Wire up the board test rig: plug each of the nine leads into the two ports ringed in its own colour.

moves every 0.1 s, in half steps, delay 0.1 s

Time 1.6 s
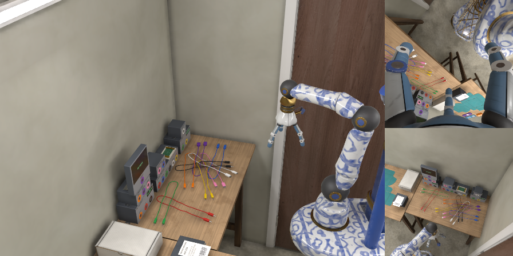C533 R595755620500600500499500400142t500418647i571541647m429541647e653698563

hold
B503498498
B510493493
B520485485
B529478478
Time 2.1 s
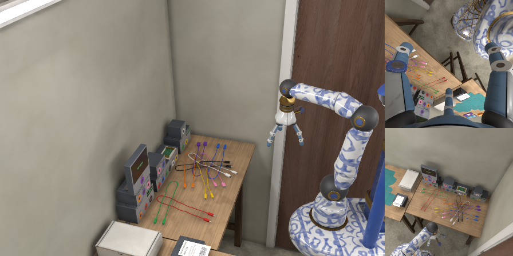C533 R593755622500600501498501400142t500418647i571541647m429541647e651698564

B537472473
B542468469
B546465466
B545465466
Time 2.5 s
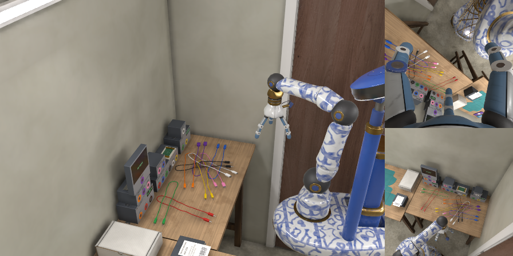C533 R582755639500600500490501401142t500418647i571541647m429541647e637698576

B544466468
B540469470
B533475475
B525482482
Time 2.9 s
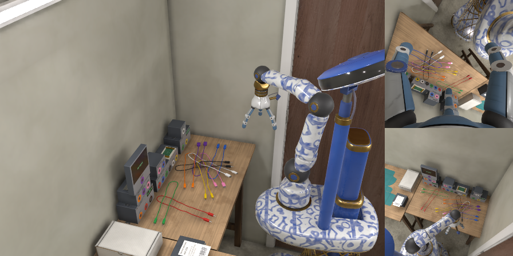C533 R572756660501600500481500402142t500418647i571541647m429541647e620698591

B516489489
hold
hold
hold
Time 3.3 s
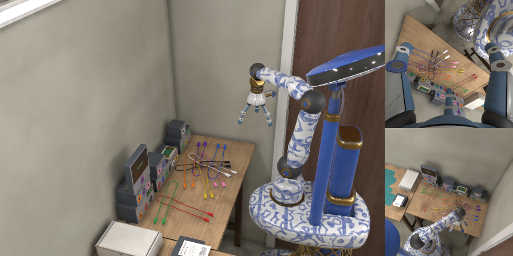C533 R569755666500600500478500402142t500418647i571541647m429541647e614698598

hold
hold
hold
hold
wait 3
